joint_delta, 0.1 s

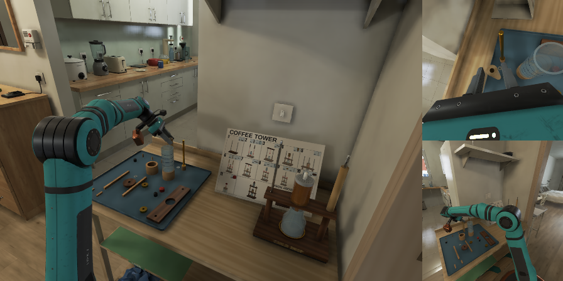R joints -1 16 88 -42 79 -80, 815 -139 160, 1 -66 -75, -100 -1 0, 38. Base. Camera -217 -338 676, 90 -1 -44, 1 -100 4

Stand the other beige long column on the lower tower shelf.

R500500500500500499500 B500500500
